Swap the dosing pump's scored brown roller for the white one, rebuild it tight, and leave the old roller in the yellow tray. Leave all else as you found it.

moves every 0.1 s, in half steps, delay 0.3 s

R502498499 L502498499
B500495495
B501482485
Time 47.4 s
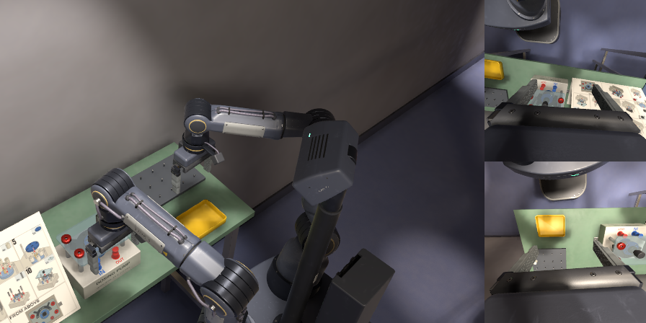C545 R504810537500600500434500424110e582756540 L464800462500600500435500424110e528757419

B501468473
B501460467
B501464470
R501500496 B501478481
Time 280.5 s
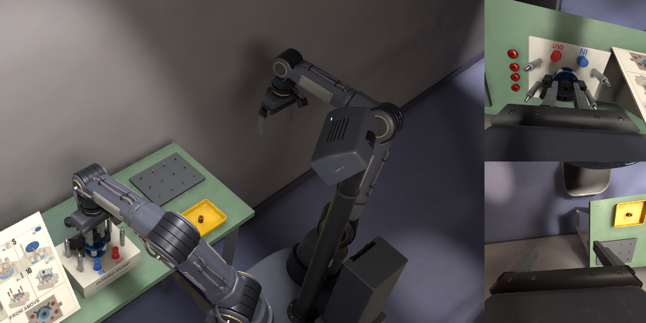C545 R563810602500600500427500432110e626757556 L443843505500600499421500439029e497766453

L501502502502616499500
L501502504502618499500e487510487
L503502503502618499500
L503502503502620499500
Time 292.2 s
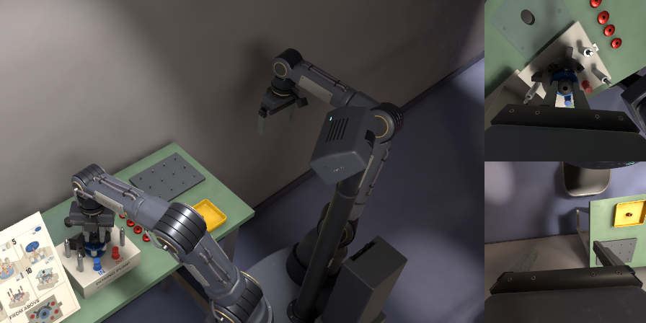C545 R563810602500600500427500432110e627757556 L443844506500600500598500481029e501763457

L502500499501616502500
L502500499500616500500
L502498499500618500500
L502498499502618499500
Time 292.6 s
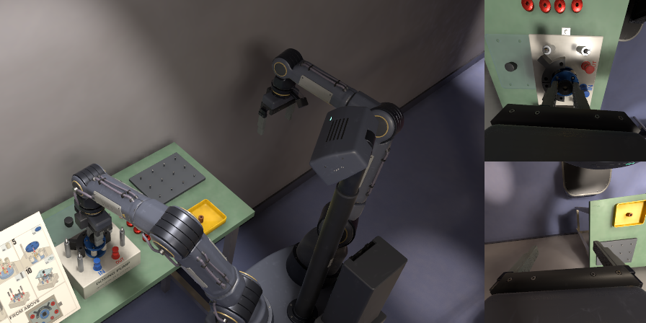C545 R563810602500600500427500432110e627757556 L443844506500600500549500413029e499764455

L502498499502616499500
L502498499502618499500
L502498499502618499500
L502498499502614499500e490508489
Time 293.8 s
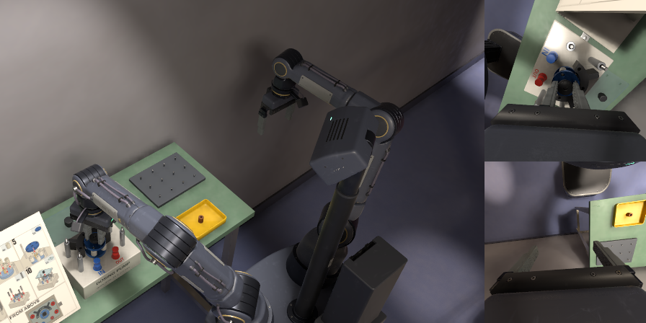C545 R563810602500600500427500432110e627757556 L443844506500600500416500554029e496767450

L502500499500616500500
L502500499500606500500
L502500499500566500500
hold
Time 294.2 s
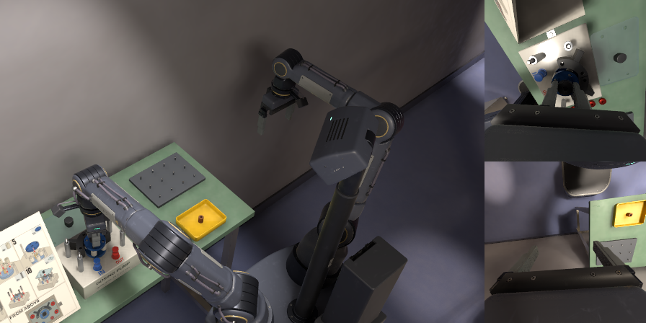C545 R563810602500600500427500432110e626757556 L443844506500600500488500599029e494768448

L502500499500504500500
hold
hold
L502500499500500500510
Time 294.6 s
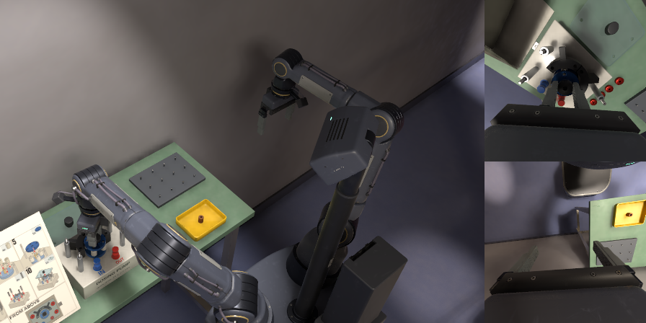C545 R563810602500600500427500432110e626757556 L443844506500600500517500599029e493769447

L502500499500500500507
hold
hold
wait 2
L502496499500492500500
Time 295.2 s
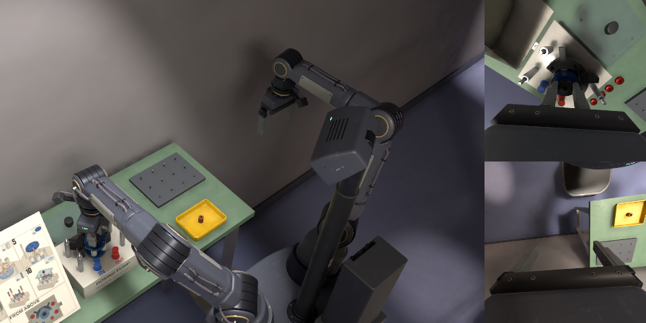C545 R563810602500600500427500432110e627757556 L443844506500600500517500598036e493769447

L502496499500450500500
L502498499500406500500
L502500499500388500500
L502498499500386500500
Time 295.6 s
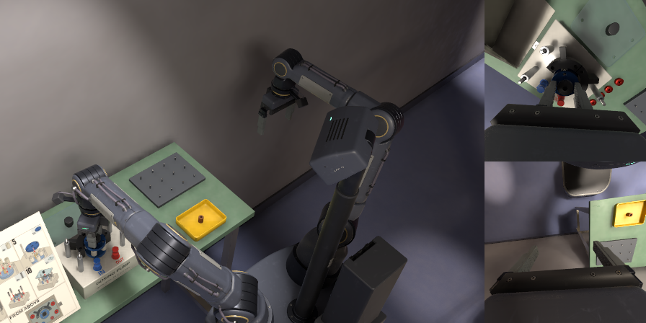C545 R563810602500600500427500432110e627757556 L443844506500600500510500599036e493769448

L501498497500384500500
L502498499500386500500e502498506
L502498499500386500500
L501498497500386500500
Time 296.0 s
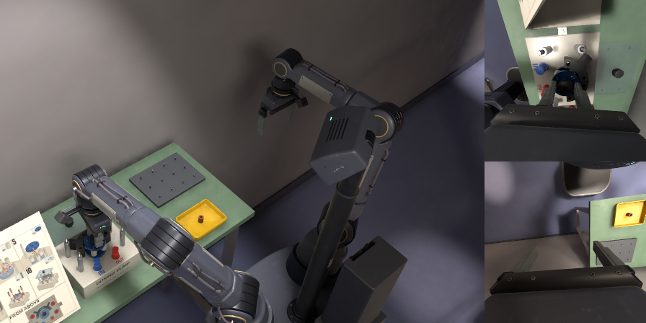C545 R563810602500600500427500432110e627757556 L443844506500600500425500566036e495767450

L502498499500384500500
L502498499500384500500
L502498499500386500500
L502498499500384500500
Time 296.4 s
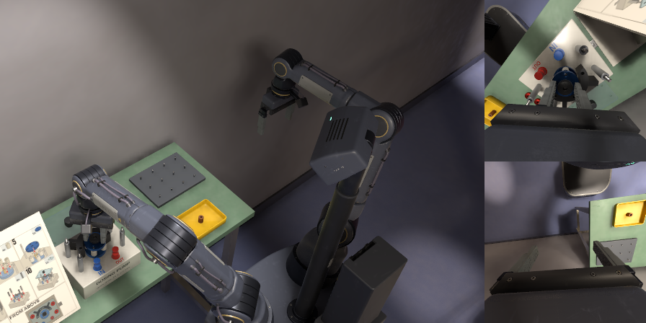C545 R563810602500600500427500432110e627757556 L443844506500600500401500484036e497766452

L502498499499382498500
L502498499500384500500
L501500497500382500500
L502500499500382500500
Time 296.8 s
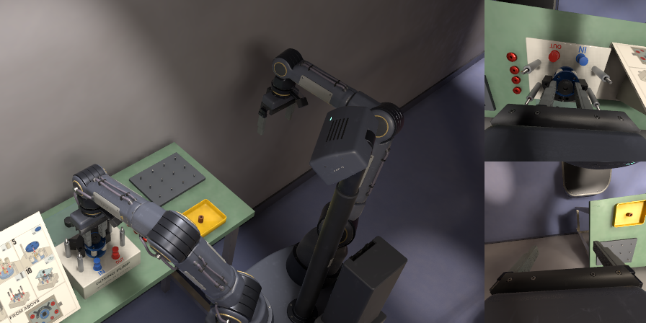C545 R563810602500600500427500432110e627757556 L443844506500600500448500414036e498765454

L502498499500384500500e501500502
L502498499500384500500
L501498497500384500500
L502498499500384500500
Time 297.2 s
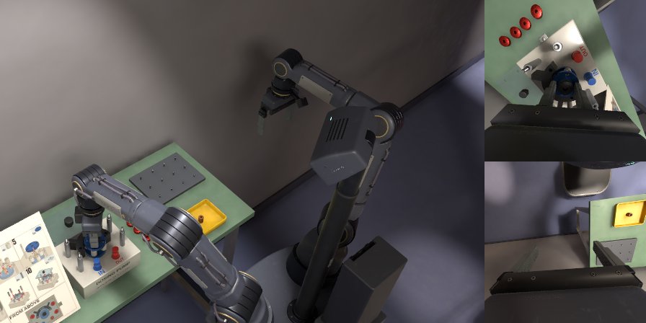C545 R563810602500600500427500432110e627757556 L443844506500600500534500406036e499764455

L502498499500386500500
L502500499500386500500
L502500499500382500500
L502498499500392500464
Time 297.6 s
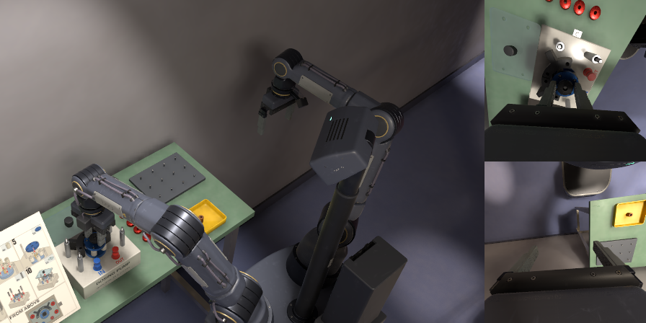C545 R563810602500600500427500432110e627757556 L443844506501600500594499465036e500763457

L501498497500432500500
hold
hold
L502498499
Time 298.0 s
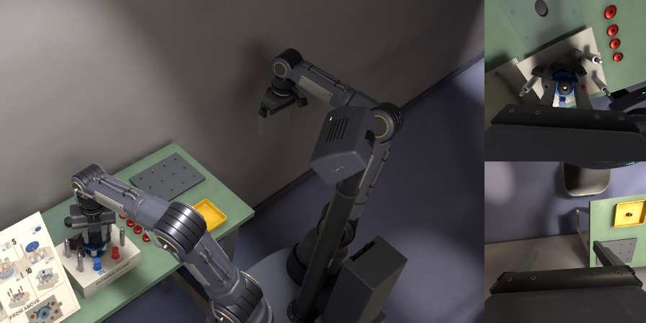C545 R563810602500600500427500432110e627757556 L443844506501600500593499537036e501763458

hold
L502498499501508502500
L502498499501548502500
L502498499500592500500
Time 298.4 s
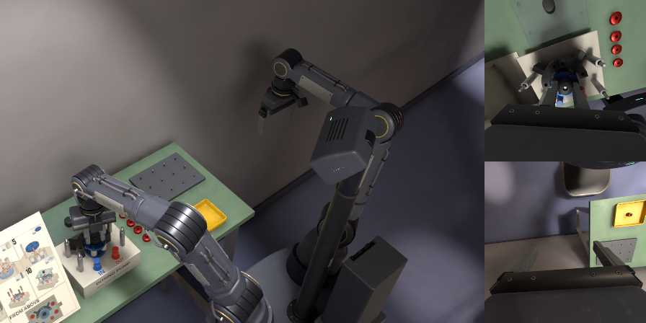C545 R563810602500600500427500432110e627757556 L443844506501600500593499538029e501763458

L502498499500614500500
L502498499501616502500
L502498499501618502500e492506488
L502498499501616502500
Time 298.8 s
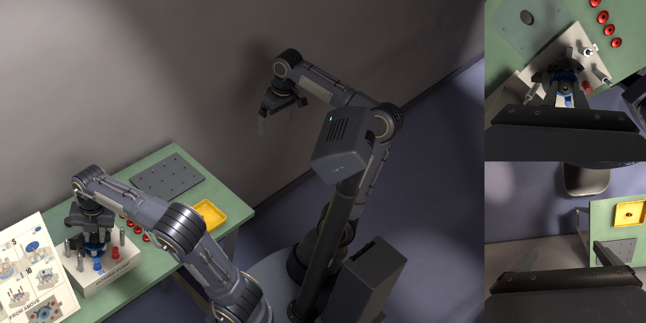C545 R563810602500600500427500432110e627757556 L443844506501600500598499482029e500763457

L502498499501616502500
L502498499500618500500
L502498499500614500500
L502498499502616499500
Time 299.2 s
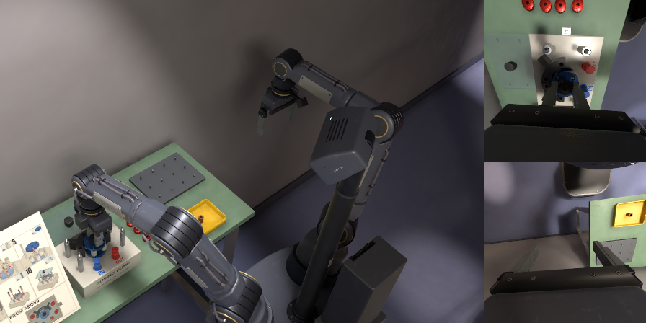C545 R563810602500600500427500432110e627757556 L443844506500600500548499412029e499764455

L502498499502618499500
L502498499502614499500
L502498499502616499500
L502498499502616499500
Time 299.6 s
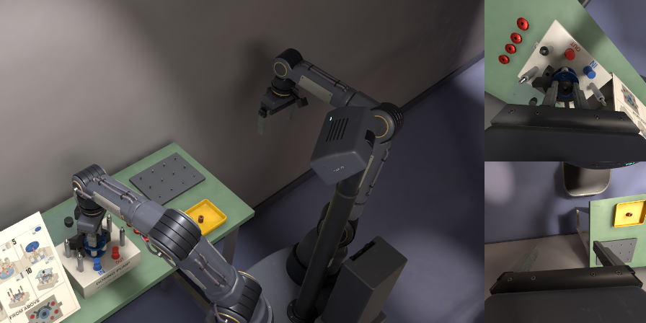C545 R563810602500600500427500432110e627757556 L443844506500600499464499407029e498765454

L502498499502614499500e489508487
L502498499500614500500
L502498499500614500500
L502498499500616500500
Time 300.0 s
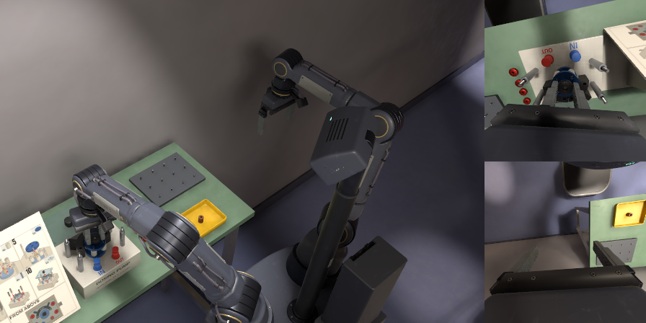C545 R563810602500600500427500432110e627757556 L443844506500600500405500469029e497766452

L502498499500616500500
L502498499500616500500
L502498499500616500500
L502498499500616500500
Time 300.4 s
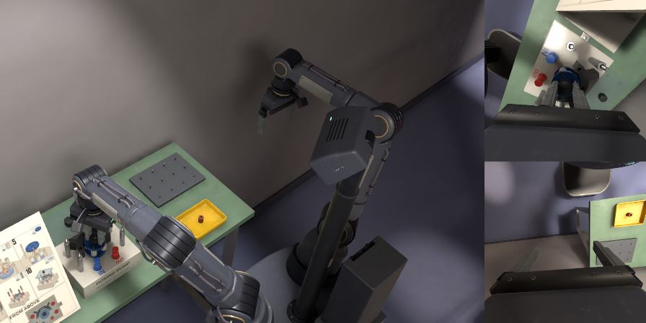C545 R563810602500600500427500432110e627757556 L443844506500600500415500553029e495767450

L502498499500616500500e485512488
L502498499500606500500
L502498499500568500500
hold
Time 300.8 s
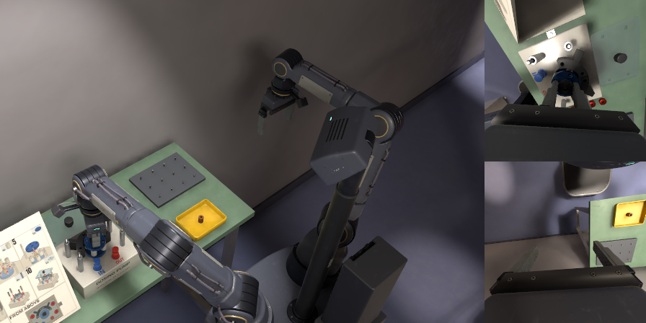C545 R563810602500600500427500432110e627757556 L443844506500600500487500599029e494769448

L502498499500504500500
hold
hold
L502498499500500500510
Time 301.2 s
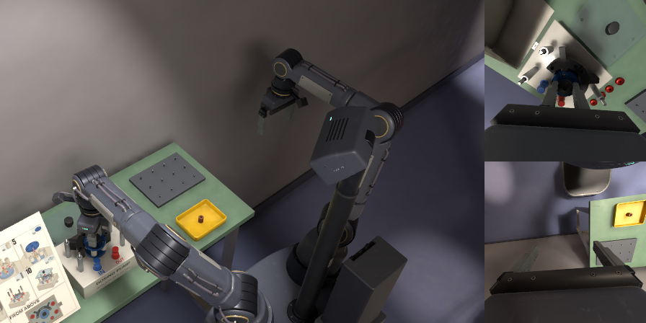C545 R563810602500600500427500432110e627757556 L443844506500600500517500599029e493769447

L502498499500500500508
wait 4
L502500499500492500500
L502500499500452500500
L502498499500408500500
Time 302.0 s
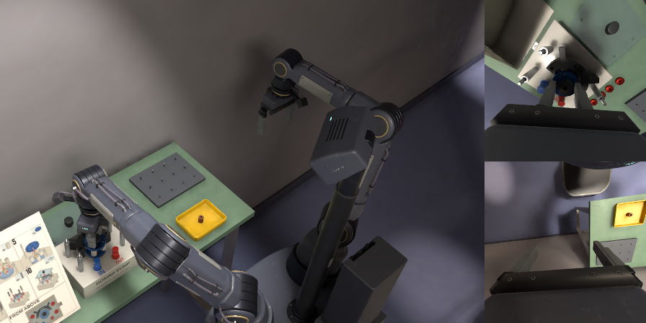C545 R563810602500600500427500432110e627757556 L443844506500600500517500599037e493769447

L502496499500388500500
L502498499500386500500
L501498497500382500500
L501498497500384500500
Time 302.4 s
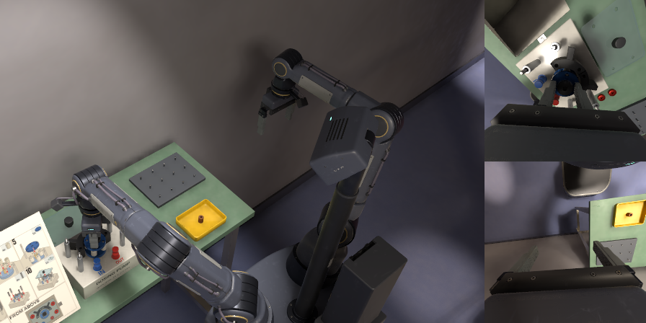C545 R563810602500600500427500432110e627757556 L443844506500600500471500596037e494768449

L502498499498386501500
L502498499498384501500
L502498499500382500500e503498503
L502498499500384500500
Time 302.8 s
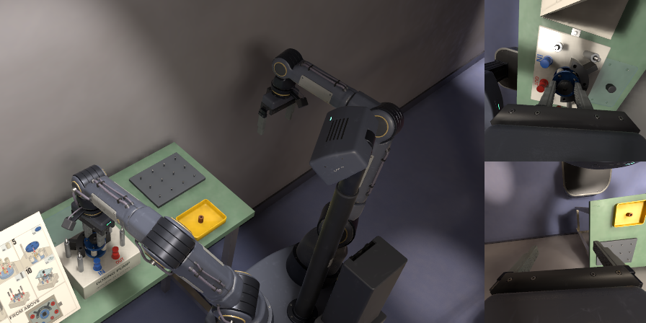C545 R563810602500600500427500432110e627757556 L443844506500600500408500539037e496766451

L502498499500384500500
L502498499500384500500
L502498499500384500500
L502498499500382500500
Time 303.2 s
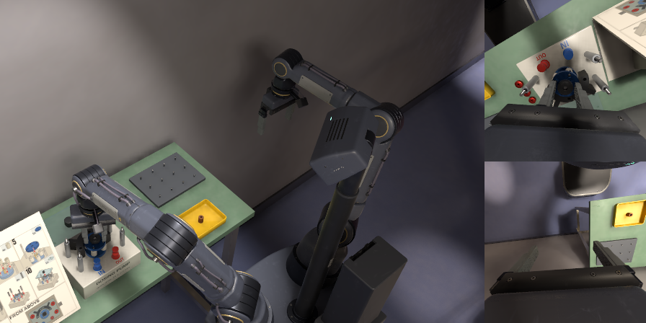C545 R563810602500600500427500432110e627757556 L443844506500600500411500453037e497766453

L501498497500386500500
L501500497500386500500
L502500499500382500500
L502498499500384500500
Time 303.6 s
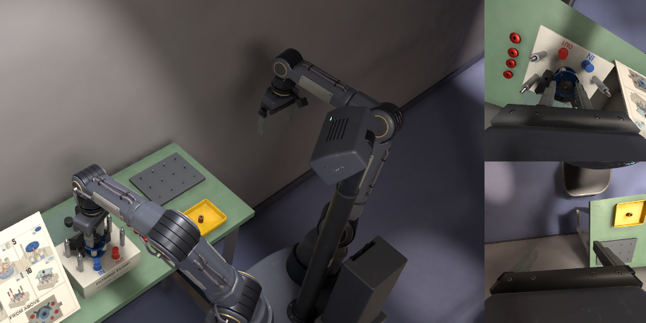C545 R563810602500600500427500432110e627757556 L443844506500600500479500402037e498764455

L502498499500384500500
L502498499500386500500
L502498499500384500500e501500502
L502498499500384500500
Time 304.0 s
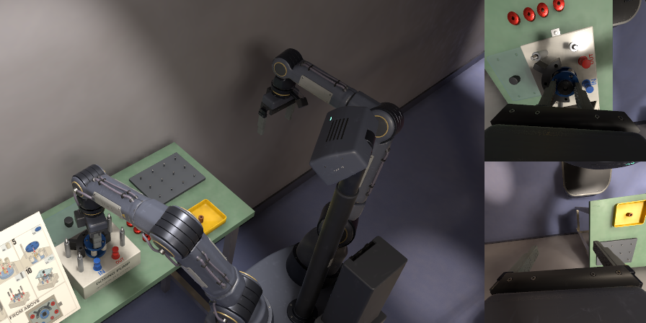C545 R563810602500600500427500432110e627757556 L443844506500600500562500422037e500764456

L501500497500386500500
L502498499500390500464
L502498499500432500500
hold
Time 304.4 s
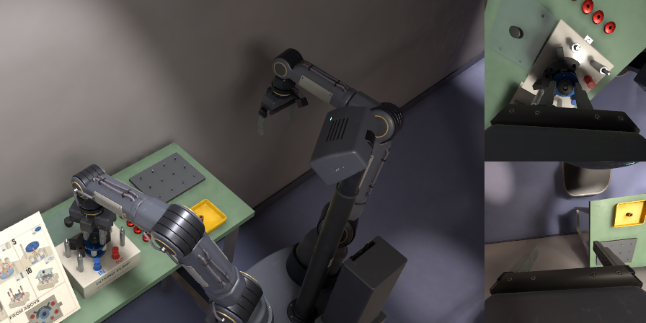C545 R563810602500600500427500432110e627757556 L443844506500600500600500497037e500763457

hold
L502498499500500500500
hold
L502498499500508500500
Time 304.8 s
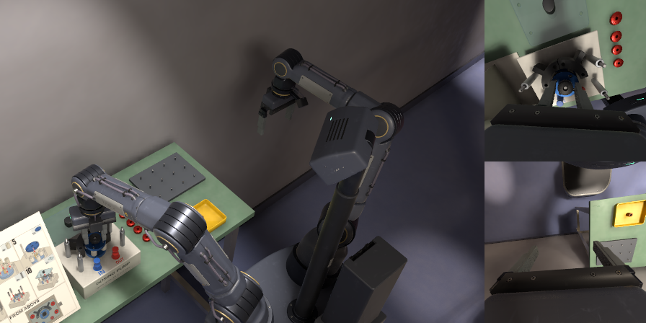C545 R563810602500600500427500432110e627757556 L443844506500600500593500538034e501763458

L502498499500548500500
L502498499501592502500
L502498499501612502500
L501498497501616502500
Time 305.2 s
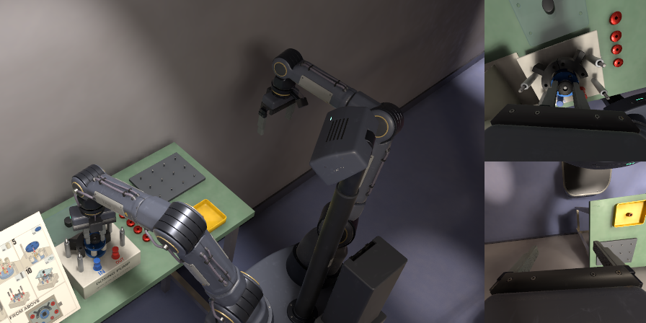C545 R563810602500600500427500432110e627757556 L443844506501600500595499531029e501763458

L501498497501616502500
L502498499501616502500
L500498500501616502500
L500498500501614502500e492506488
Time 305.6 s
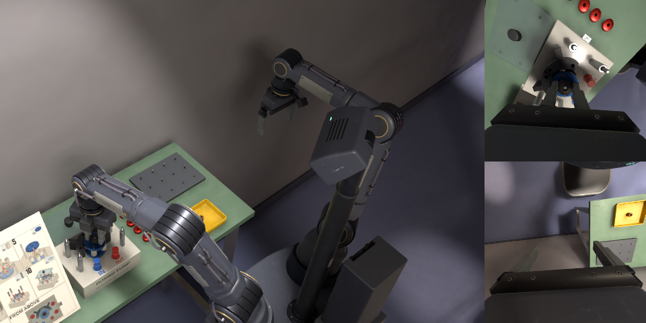C545 R563810602500600500427500432110e627757556 L443844506501600500587499450029e500764457

L500498500503616501500
L500498500502618499500
L500498500502616499500
L500498500503616501500
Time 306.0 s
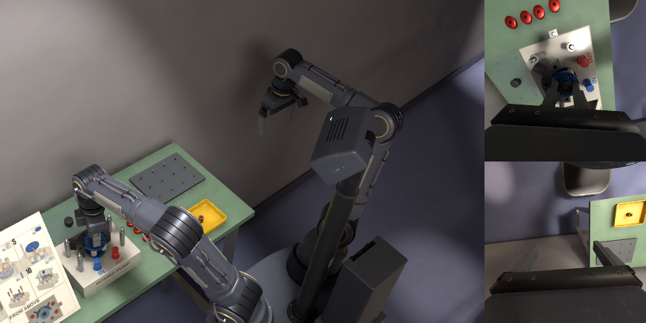C545 R563810602500600500427500432110e627757556 L443844506500600499518499402029e498765455

L500498500503616501500
L500498500502614499500
L500498500502616499500
L500498500502618499500
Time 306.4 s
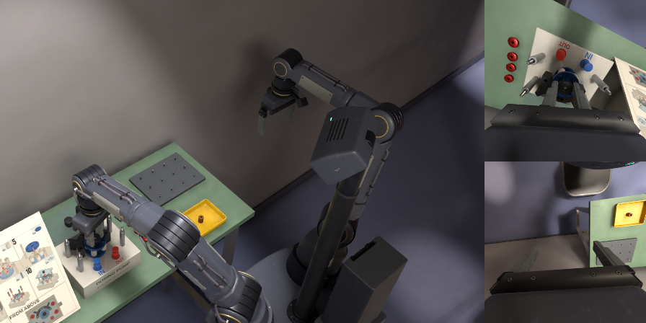C545 R563810602500600500427500432110e626757556 L443844506500600499443499417029e498765454

L502498499502616499500e489508487
L502498499502616499500
L502498499502616499500
L503498501500616500500
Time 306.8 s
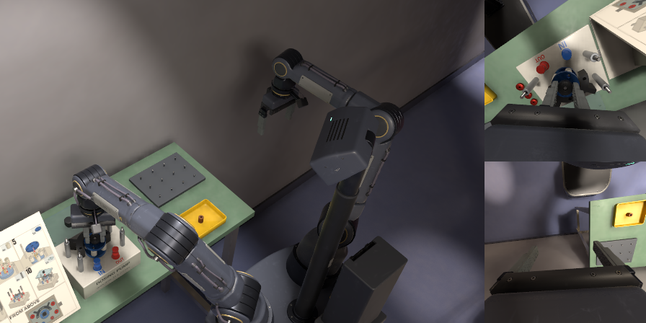C545 R563810602500600500427500432110e626757556 L443844506500600499400500501029e496766451

L503498501500618500500
L502498499500618500500
L502498499500620500500
L502498499500612500500
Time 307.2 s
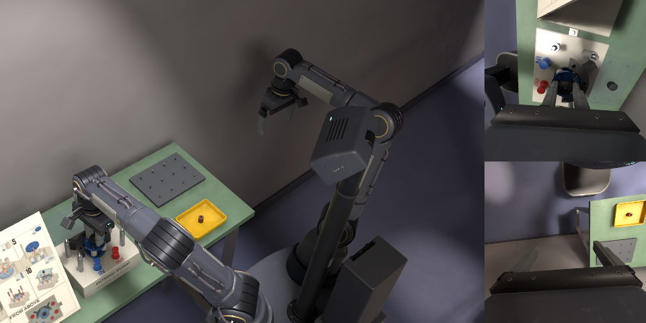C545 R563810602500600500427500432110e626757556 L443844506500600500436500577029e495768449

L502498499500570500500
L502498499500526500500
hold
hold
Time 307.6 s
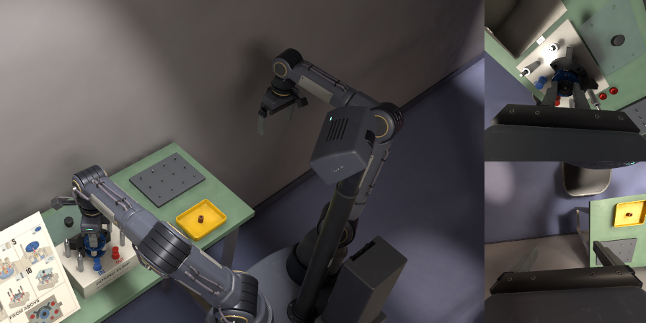C545 R563810602500600500427500432110e627757556 L443844506500600500506500600030e493769448

L502498499500502500514
hold
hold
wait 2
L502500499
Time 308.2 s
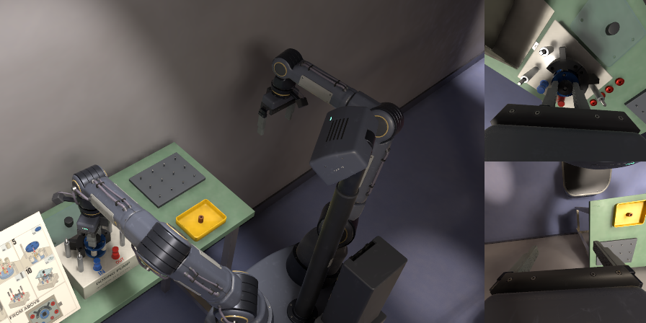C545 R563810602500600500427500432110e627757556 L443844506500600500516500599029e493769448

L502498499
L502484499e499502496
L500466500500494500500
L492452509500464500500
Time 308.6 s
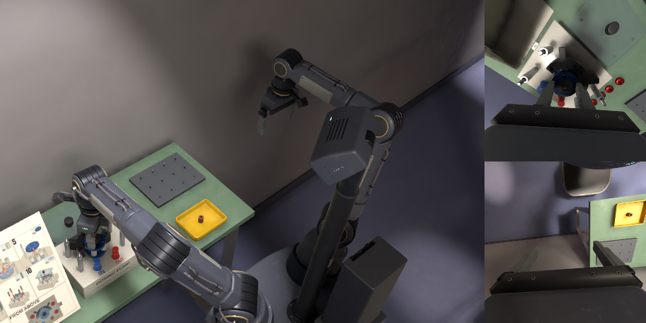C545 R563810602500600500427500432110e627757556 L443844506500600500517500599043e493769448

L481444525500430500500
L463456546500408500500
L448474564500396500500
L440490571500392500500
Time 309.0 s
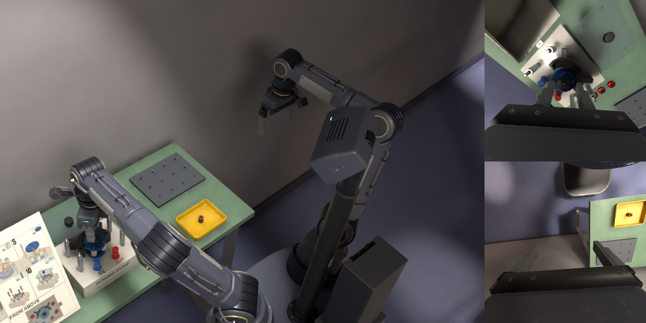C545 R563810602500600500427500432110e627757556 L440835508500600500490500599043e492769450

L442498573500394500500
L444510570500392500500
L447524567498392501500
L457550553499392503500e468550566
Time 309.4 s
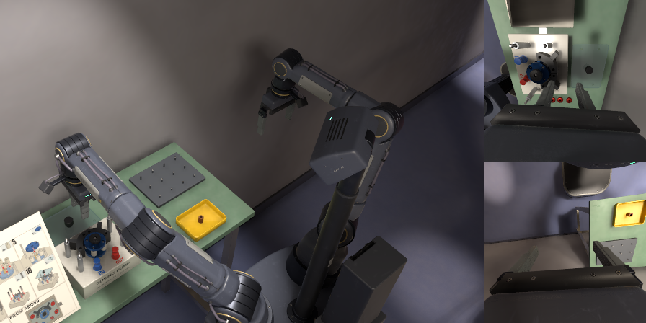C545 R563810602500600500427500432110e627757556 L428832524501600500421501562043e481777466

L470574536501392502500
L484584514501394502500
L497584503501400502500
L502566499501424502500
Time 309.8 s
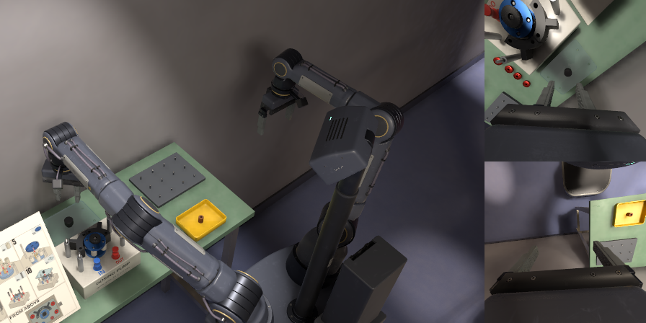C545 R563810602500600500427500432110e627757556 L418843536501600500401500484043e474787480

L501546497500446500500
L502520499500474500500
hold
hold
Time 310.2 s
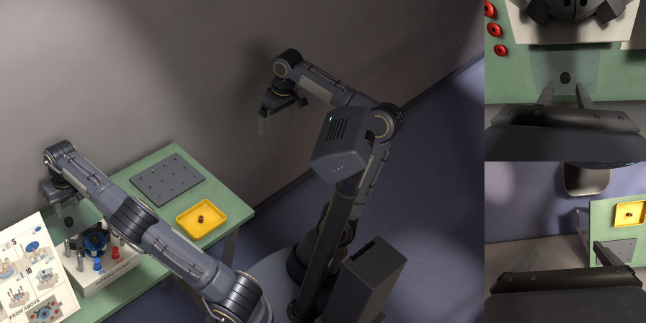C545 R563810602500600500427500432110e627757556 L417857536500600499427500432043e473789481

L501496497502500499500
hold
L502498499
hold
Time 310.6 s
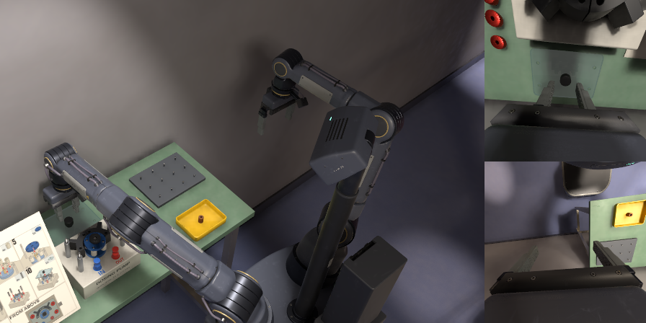C545 R563810602500600500427500432110e627757556 L417858536500600500429500429043e473789481

hold
L504512499
L503524497
L503528497
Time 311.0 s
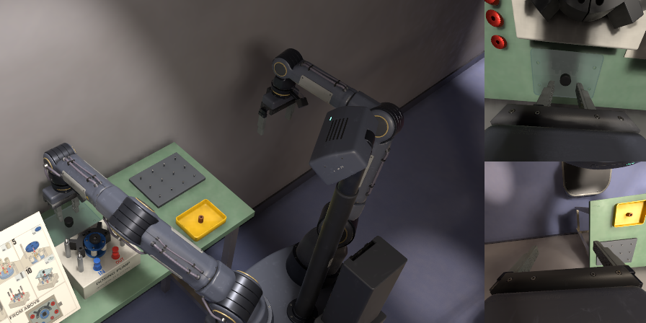C545 R563810602500600500427500432110e627757556 L417858536500600500429500429043e473789481

L504530499
L502528499
L502526499
L501516497
